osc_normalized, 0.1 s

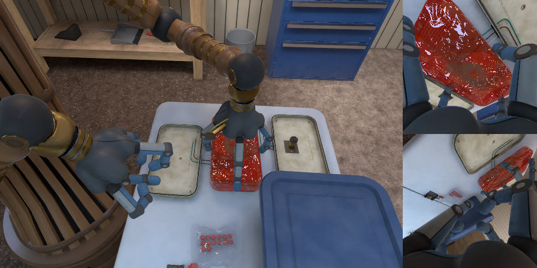R 552 228 178, 28 51 -81, 40 71 58, 15, tips 0 -1 179, 34 0 132, 0 34 132, -34 0 132. L 542 502 48, -1 -1 -100, -68 -74 2, 139, tips 0 79 179, 140 0 163, 1 -79 179, -139 -1 163. Camera 865 117 707, -50 40 -77, 64 77 -2

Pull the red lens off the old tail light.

[0.000, 0.000, 0.000, 0.000, 0.000, 0.000, 0.84, 0.000, 0.000, 0.000, 0.000, 0.000, 0.000, 0.000, 0.000, 0.000, 0.000, 0.000, 0.000, -0.002, 0.002, -0.036, 0.000, 0.000, 0.000, -0.27, 0.000, 0.000, 0.000, 0.000, 0.000, 0.000, -0.007, 0.000, 0.000, 0.000, 0.000, 0.000]
